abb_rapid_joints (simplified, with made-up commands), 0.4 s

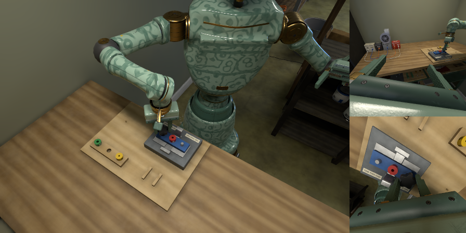R joints 104 55 -87 107 -126 115 2, 497 -275 91, -1 0 -100, 19 -98 0, 41. L joints 11 50 35 135 -102 72 -50, 448 291 258, 70 -69 -17, -71 -66 -25, 110. Torso joints 243. Base. Camera 971 -220 750, -63 -1 -78, -3 100 0
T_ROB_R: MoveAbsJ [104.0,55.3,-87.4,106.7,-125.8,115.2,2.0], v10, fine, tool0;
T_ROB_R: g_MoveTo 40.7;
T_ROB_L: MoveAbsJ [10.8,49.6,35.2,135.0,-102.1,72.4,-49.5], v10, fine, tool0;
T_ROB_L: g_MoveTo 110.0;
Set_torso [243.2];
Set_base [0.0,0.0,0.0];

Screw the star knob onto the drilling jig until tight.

T_ROB_R: MoveAbsJ [99.3,54.9,-81.7,106.7,-130.4,119.0,51.5], v60, fine, tool0;
T_ROB_R: g_MoveTo 30.7;
T_ROB_L: MoveAbsJ [10.6,49.5,35.0,134.9,-102.1,72.3,-49.7], v10, fine, tool0;
Set_torso [244.5];
Set_base [0.0,-0.1,0.0];
